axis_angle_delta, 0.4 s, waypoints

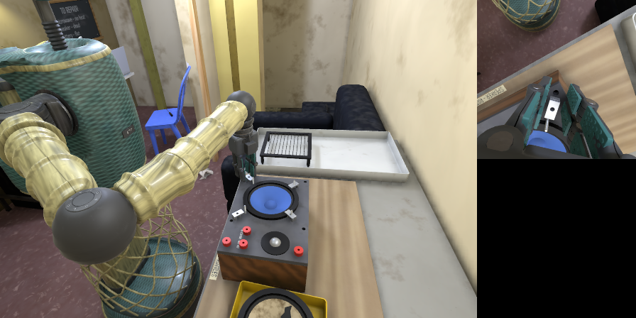R 617 9 1021, -1 0 -100, 64 77 -1, 27. Base. Camera 854 -664 1551, -30 78 -56, 95 31 -8

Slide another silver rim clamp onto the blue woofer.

position: 0.0 0.0 -0.2; gripper: 0.0
base: 0.0 0.0 0.0
